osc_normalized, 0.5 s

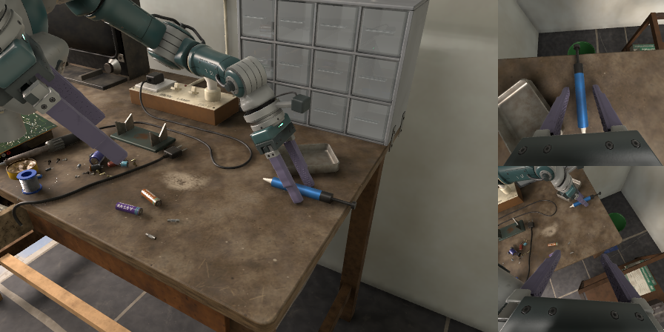R 288 20 985, 15 53 -84, 88 -45 -13, 80. L 412 324 765, 51 2 -86, 4 -100 0, 46. Camera 648 -237 1189, -45 72 -53, 85 52 -1

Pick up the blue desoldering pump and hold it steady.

[0.000, 0.000, 0.000, 0.000, 0.000, 0.000, -1.00, -0.002, -0.001, 0.000, 0.000, 0.000, 0.000, 1.00]
